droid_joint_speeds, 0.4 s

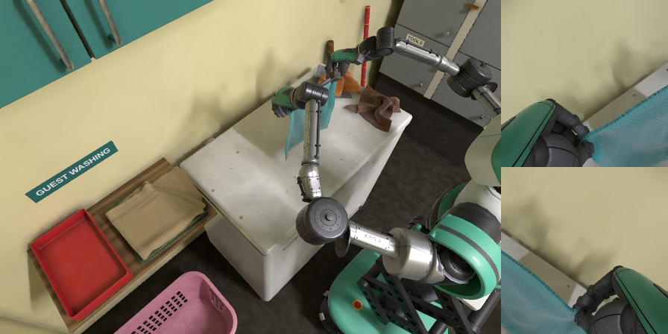R joints 97 34 -66 85 64 -79 45, 626 -101 1145, 7 13 -99, 99 8 8, 0, tips 17 47 122, 24 55 127, 8 53 126, -12 47 122, -28 49 110. L joints 112 39 -88 86 78 -68 48, 627 109 1143, 7 -15 -99, -99 8 -8, 0, tips 18 -49 121, 21 -59 126, 4 -49 123, -12 -48 122, -28 -50 109. Torso joints 259. Base. Camera 143 675 1906, 44 -35 -83, -67 -74 -4

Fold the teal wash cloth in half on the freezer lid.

[0.00, -0.10, -0.01, -0.22, -0.03, 0.08, -0.11, 1.00, 0.000, 0.000, 0.000, 0.000, 0.000, 0.000, 0.000, 0.000, 0.000, 0.000, 0.000, 0.000, 0.000, 0.000, 0.000, -0.04, -0.10, 0.00, -0.19, -0.03, 0.07, -0.09, 1.00, 0.000, 0.000, 0.000, 0.000, 0.000, 0.000, 0.000, 0.000, 0.000, 0.000, 0.000, 0.000, 0.000, 0.000, 0.000, 0.000, 0.000, 0.000, 0.000]
